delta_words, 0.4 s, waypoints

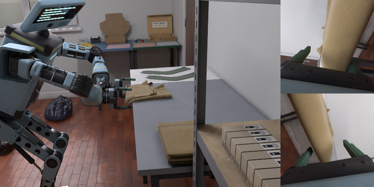R -91 563 1504, 99 9 9, 9 -100 0, 101. L -74 569 1712, 99 9 6, -9 100 -1, 106. Base. Camera 570, -2 34 94, 100 5 0

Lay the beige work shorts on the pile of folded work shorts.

R right 3 up 1 close 9 L left 3 up 2 tipaway 0 close 12
